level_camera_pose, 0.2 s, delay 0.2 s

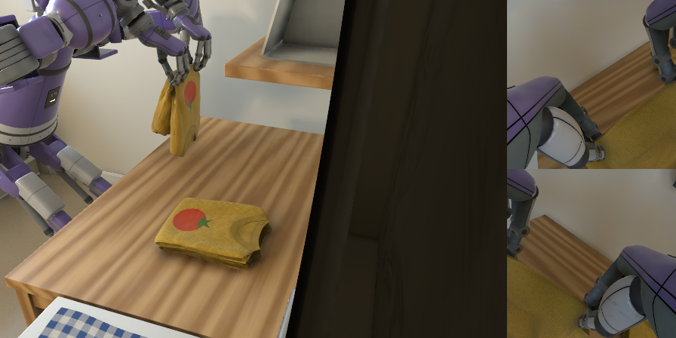R -189 324 1043, 5 99 12, 99 -3 -13, 0, tips 16 38 125, 22 53 126, 7 53 126, -13 47 122. L -156 324 1168, -2 99 -13, -92 3 38, 2, tips 16 -37 125, 22 -54 127, 5 -53 127, -13 -47 121. Base. Camera 592, 2 49 87, 100 -3 0
R453581511505599512599497487000t500500500i500500500m500500500r500500500 L461581542498599487408503538002t500500500i500500500m500500500r500500500 B500500500

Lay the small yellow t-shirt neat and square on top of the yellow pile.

R453581510504599513599497487000t505540479i497475487m498487493 L461581542498599487408503538000t504460479i497525487m500515491r500499500 B523470490
